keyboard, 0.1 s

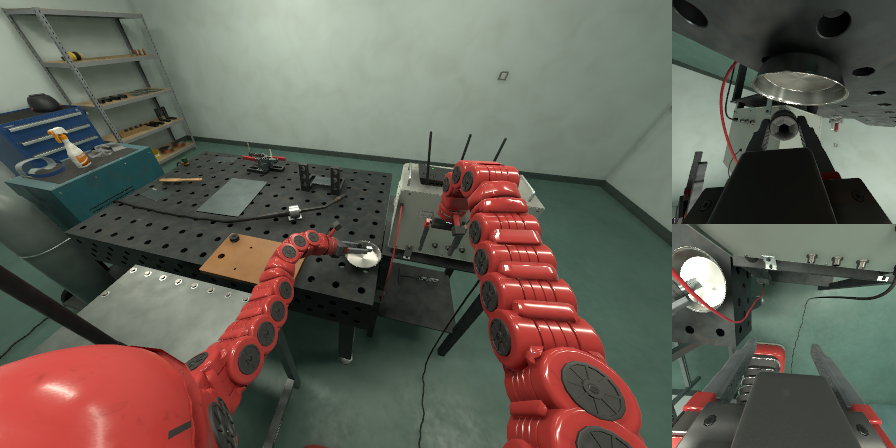R 315 527 486, 0 100 0, 97 0 -25, 80. L 97 645 598, 81 47 34, -48 23 85, 39. Camera 741, 0 65 76, 100 0 0

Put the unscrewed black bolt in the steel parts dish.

L> d1 f6 w1 x9
